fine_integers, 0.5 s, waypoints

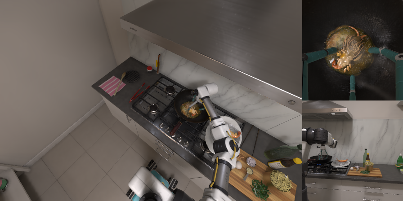R 700 106 105, 5 13 -99, 93 -36 0, 95, tips 0 -54 200, 46 27 199, -47 27 200. Base. Camera 35 41 1075, 42 34 -84, 63 -78 0
70004,10612,10506,-25185,-17338,-1822,9513,0,-5389,19965,4633,2700,19941,-4707,2725,19951,0,0,0

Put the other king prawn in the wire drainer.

70077,10913,6393,-25119,-17401,-1810,9568,0,-5414,19965,4662,2730,19941,-4748,2736,19951,3,-4,0
